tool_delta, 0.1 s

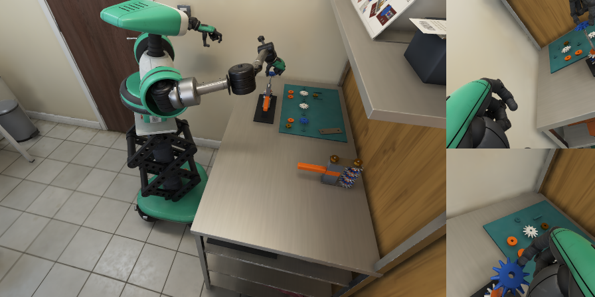R 270 628 1200, -12 94 33, 95 2 30, 27, tips 15 18 124, 15 73 125, 7 45 64, -10 43 56, -22 42 51. L -59 560 1435, 32 95 1, -95 32 -6, 34, tips 15 -13 110, 16 -81 111, 6 -43 74, -10 -40 66, -21 -39 60. Base. Camera 815, -1 71 70, 100 1 0

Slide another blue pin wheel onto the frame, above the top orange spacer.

R501500506500498500485t501508499i501493499m500500500r500500500l500500500 L500500500500500500501t500500500i500500500m500500500r500500500l500500500 B500500500
